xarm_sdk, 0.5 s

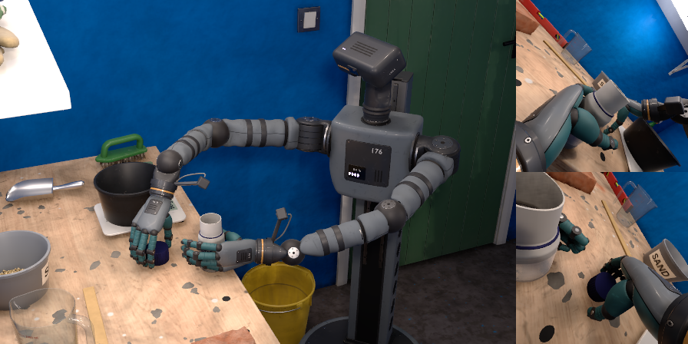R 575 -390 898, 0 0 -100, 100 0 0, 76, tips 15 1 124, 21 93 125, 4 92 125, -13 93 122, -28 94 107. L 544 -290 951, -19 -98 2, -98 19 -10, 88, tips 15 5 124, 21 -99 125, 4 -98 126, -13 -98 122, -27 -96 106. Camera 1789 399 1868, -81 -35 -47, -39 92 0
right.set_servo_cartesian([575.1, -389.7, 897.7, -180.0, -0.1, 89.9])
right.set_gripper_position(674)
right.move_thumb(14.8, 1.4, 124.1)
right.move_index(21.3, 92.6, 125.2)
right.move_middle(3.9, 92.4, 125.0)
right.move_ring(-12.7, 92.7, 122.0)
right.move_little(-28.1, 93.6, 107.2)
left.set_servo_cartesian([543.8, -290.1, 950.6, -79.8, -84.3, 158.7])
left.set_gripper_position(782)
left.move_thumb(14.5, 4.8, 124.3)
left.move_index(20.8, -98.6, 125.4)
left.move_middle(4.0, -98.5, 125.5)
left.move_ring(-12.5, -98.3, 121.8)
left.move_little(-27.4, -96.5, 106.3)

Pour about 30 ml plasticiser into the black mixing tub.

right.set_servo_cartesian([571.9, -382.5, 961.6, -183.2, -4.5, 87.3])
right.set_gripper_position(809)
right.move_thumb(14.8, -8.7, 123.6)
right.move_index(21.3, 101.8, 124.7)
right.move_middle(3.9, 102.0, 125.0)
right.move_ring(-12.7, 102.4, 122.0)
right.move_little(-28.1, 101.5, 104.1)
left.set_servo_cartesian([555.3, -233.0, 955.7, -79.6, -84.3, 158.5])
left.set_gripper_position(783)
left.move_thumb(14.6, 5.1, 124.4)
left.move_index(20.9, -98.9, 125.2)
left.move_middle(4.3, -98.0, 125.2)
left.move_ring(-12.5, -98.5, 121.7)
left.move_little(-27.9, -99.3, 104.8)
